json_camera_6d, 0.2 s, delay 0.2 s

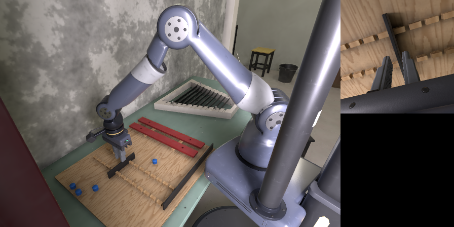R -196 169 771, 2 85 53, -80 -30 52, 20. Base. Camera 615, -3 -85 -53
{"arm": {"position": [-0.196, 0.169, 0.771], "rotation": [-0.600, 0.433, -0.672, -0.799, -0.301, 0.520], "gripper": 0.020}, "base": [0.000, 0.000, 0.000]}

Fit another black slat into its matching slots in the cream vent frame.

{"arm": {"position": [-0.195, 0.185, 0.781], "rotation": [-0.600, 0.433, -0.672, -0.799, -0.301, 0.520], "gripper": 0.020}, "base": [0.000, 0.000, 0.000]}
